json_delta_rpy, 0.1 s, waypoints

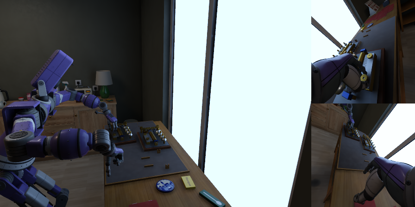R 471 -430 206, 0 0 -100, 54 84 0, 47, tips 15 4 124, 15 89 126, 7 43 74, -10 40 66. L 496 341 83, 2 -1 -100, -68 73 -2, 17, tips 16 -30 124, 24 -63 125, 5 -63 125, -11 -43 56. Base. Camera 453 -1262 748, 25 93 -27, 97 -26 0

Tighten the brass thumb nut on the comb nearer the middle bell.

{"right": {"position": {"x": 0.1, "y": 0.4, "z": 0.2}, "grip": 0.48, "thumb": {"thumb_x": -0.1, "thumb_y": 0.6, "thumb_z": -0.1}, "index": {"index_x": 0.0, "index_y": 0.2, "index_z": 0.0}, "middle": {"middle_x": 0.0, "middle_y": 0.0, "middle_z": 0.1}, "ring": {"ring_x": 0.0, "ring_y": 0.4, "ring_z": -0.9}}, "left": {"position": {"x": 0.4, "y": -1.4, "z": 0.1}, "rotation": {"roll": 1.1, "pitch": -0.1, "yaw": -34.4}, "grip": 0.03, "thumb": {"thumb_x": -2.0, "thumb_y": -12.0, "thumb_z": -4.0}, "index": {"index_x": -0.6, "index_y": 5.5, "index_z": -2.0}, "middle": {"middle_x": 0.0, "middle_y": 7.0, "middle_z": -2.9}, "ring": {"ring_x": 0.0, "ring_y": 0.0, "ring_z": -0.1}}, "base": {"forward": 0.4, "left": 0.0, "turn_left": 0.0}}
